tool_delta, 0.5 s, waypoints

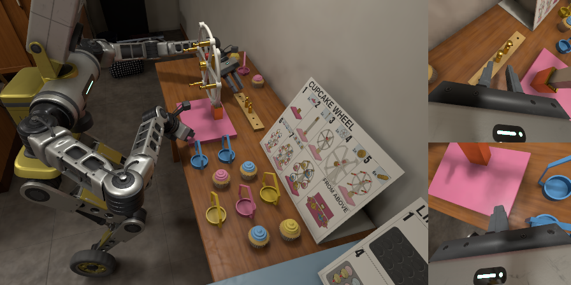R -86 716 784, 46 75 48, 72 1 -70, 0. L 99 680 1028, 53 67 -52, -70 0 -71, 28. Base. Camera 768, 0 70 72, 100 0 0

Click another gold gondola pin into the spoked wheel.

R500500500500500500500 L502498570500500500500 B500500500
